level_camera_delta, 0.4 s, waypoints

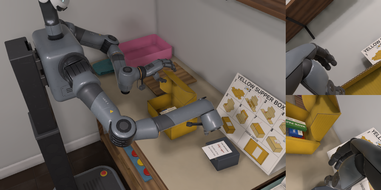R 237 969 987, 4 99 16, 23 -17 96, 25, tips 17 26 124, 25 68 125, 6 68 125, -14 68 121. L 78 814 1218, 64 70 33, -62 72 -32, 54, tips 17 -11 124, 27 -82 125, 6 -82 125, -16 -80 122. Base. Camera 1123, -4 61 79, 100 6 0

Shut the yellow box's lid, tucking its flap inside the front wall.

R500501500500500500501t500500500i500500500m500500500r500500500 L527475514484500531511t500505500i500495500m500495500r500493500
